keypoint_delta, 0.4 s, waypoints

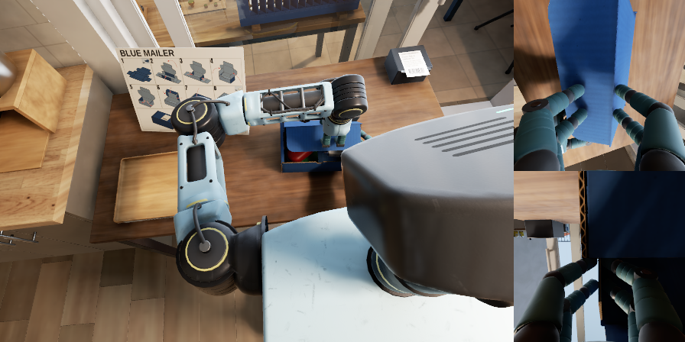R 230 741 419, 0 17 98, -100 1 0, 4, tips 19 -10 131, 19 10 131, -19 11 131, -19 -9 131. L 138 661 403, 1 97 25, 3 -25 97, 38, tips 19 27 131, 19 -27 130, -19 -25 130, -19 27 130. Base. Camera 859, -9 91 40, 100 10 0

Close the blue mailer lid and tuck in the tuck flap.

R496497476522502500478502500t500489500i500511500m500511500r500488500 L500499501500499505500501492t500503500i500496501m500493501r500502501 B500500500
